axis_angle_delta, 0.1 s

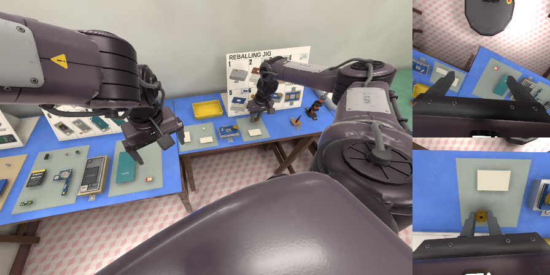R 456 -540 30, 0 0 -100, 26 97 0, 23. L 372 -53 278, 0 0 -100, 0 100 0, 110. Camera 117 -42 663, 48 -29 -83, -52 -85 0

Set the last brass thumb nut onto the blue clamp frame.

right position: 0.1 0.5 3.5; rotation: 0.01 0.01 1.00 7.0; gripper: 1.5
left position: 0.0 0.0 0.0; rotation: -0.69 -0.72 0.04 0.1
